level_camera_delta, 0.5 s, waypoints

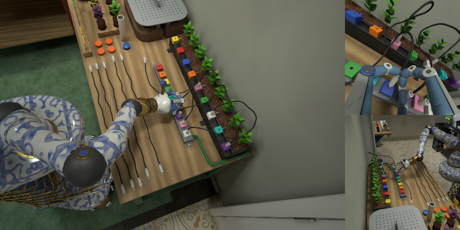R 124 836 459, 84 37 39, 43 -2 -90, 1, tips 0 -13 133, 1 2 133, -9 5 132. Base. Camera 929, 9 90 42, 100 -9 0

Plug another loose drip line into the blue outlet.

R491503495500500500499t500511493i486491487m511494490 B500500500
